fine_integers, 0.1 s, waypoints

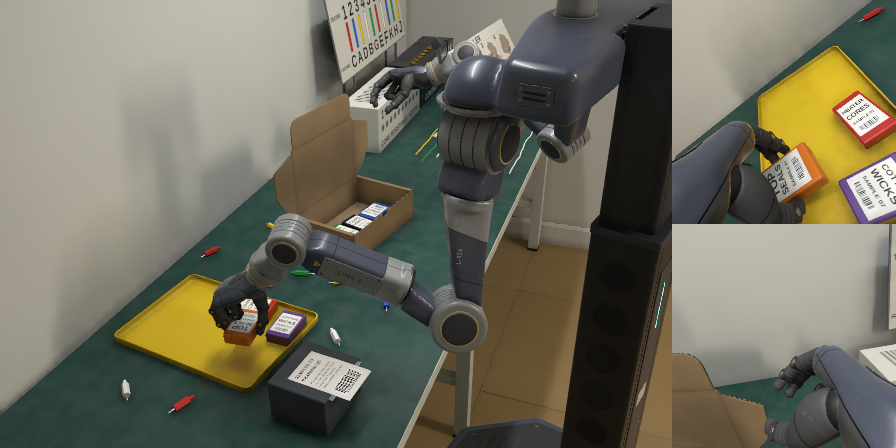R 589 -255 238, 24 72 -65, 97 -16 18, 32, tips 15 23 125, 24 70 126, 6 70 125, -10 40 66, -22 39 59. L 413 439 72, 0 1 -100, -95 -31 0, 50, tips 16 -19 124, 23 -90 128, 6 -78 126, -10 -42 56, -22 -42 51. Base. Camera -379 1111 858, 56 -67 -50, -79 -62 -5
58894,-25505,23785,-18613,-17191,-10181,3156,1533,2340,12491,2393,7012,12571,624,6981,12528,-967,3999,6598,-2158,3935,5948,41265,43864,7212,-25383,18443,87,5014,1601,-1861,12425,2336,-8969,12814,626,-7781,12552,-994,-4190,5649,-2180,-4204,5098,0,0,0

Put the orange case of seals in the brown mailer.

58901,-25552,23779,-18590,-17261,-10198,3268,1505,2333,12501,2388,6921,12585,603,7017,12563,-970,3991,6599,-2142,3941,5894,43103,31965,9636,-25493,18364,77,3586,1542,-3314,12137,2339,-8973,12812,607,-6208,12148,-1000,-4260,5578,-2115,-4122,5140,7,-16,-7
